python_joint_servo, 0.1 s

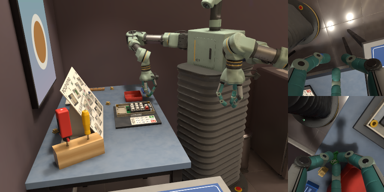R joints 97 58 -113 136 -120 85 -105, 323 -239 910, -7 8 -99, 92 -37 -9, 11, tips 0 -14 146, 9 5 145, -13 8 145. L joints 82 78 -64 127 -129 133 81, 342 383 1049, 0 0 -100, 17 99 0, 25, tips 0 20 147, 18 -10 147, -18 -10 147. Torso joints 384. Base. Camera 1148 978 1446, -51 -79 -35, -83 55 -4
right.servo_j([1.690, 1.021, -1.979, 2.382, -2.101, 1.489, -1.838])
right.gripper.move(0.011)
right.move_thumb(0.000, -0.014, 0.146)
right.move_index(0.009, 0.005, 0.145)
right.move_middle(-0.013, 0.008, 0.145)
left.servo_j([1.425, 1.359, -1.109, 2.214, -2.260, 2.328, 1.411])
left.gripper.move(0.025)
left.move_thumb(0.000, 0.020, 0.147)
left.move_index(0.018, -0.010, 0.147)
left.move_middle(-0.018, -0.010, 0.147)
torso.move(0.384)
base.move(0.000, 0.000, 0.000)

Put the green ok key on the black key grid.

right.servo_j([1.659, 0.975, -1.904, 2.387, -2.155, 1.529, -1.315])
right.gripper.move(0.000)
right.move_thumb(0.000, -0.005, 0.142)
right.move_index(0.002, 0.002, 0.141)
right.move_middle(-0.003, -0.001, 0.139)
left.servo_j([1.427, 1.359, -1.110, 2.213, -2.260, 2.330, 1.410])
left.move_thumb(0.000, 0.021, 0.147)
left.move_middle(-0.017, -0.010, 0.147)
